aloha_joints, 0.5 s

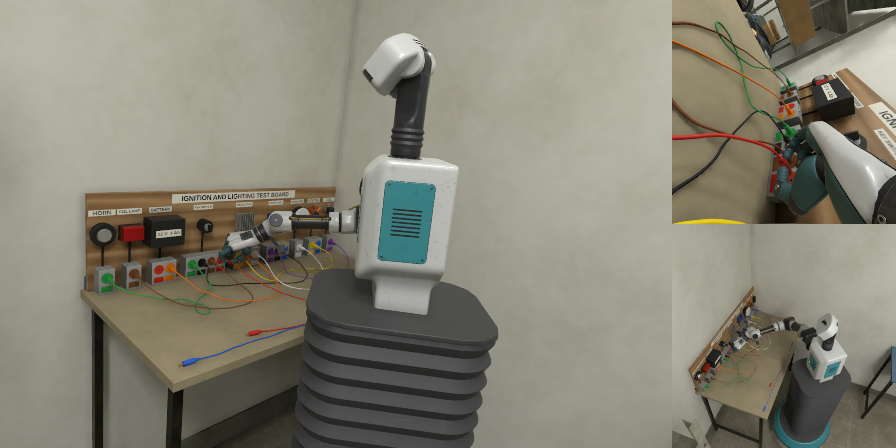R joints -5 63 94 82 -29 -58, 492 -504 56, 47 -21 -85, 71 66 23, 2, tips 17 34 106, 18 58 108, 6 45 63, -10 43 56, -22 42 51. Torso joints 339. Base. Camera 103 878 555, 3 -97 -22, -99 -5 12
[-0.095, 1.091, 1.649, 1.439, -0.512, -1.017, 0.02, 0.017, 0.034, 0.106, 0.018, 0.058, 0.108, 0.006, 0.045, 0.063, -0.010, 0.043, 0.056, -0.022, 0.042, 0.051, 0.339, 0.000, 0.000, 0.000]

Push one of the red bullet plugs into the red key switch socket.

[-0.029, 1.104, 1.437, 2.123, -0.560, -1.713, 0.00, 0.018, 0.039, 0.104, 0.019, 0.054, 0.106, 0.006, 0.045, 0.062, -0.010, 0.043, 0.056, -0.021, 0.042, 0.051, 0.339, 0.000, 0.000, 0.000]
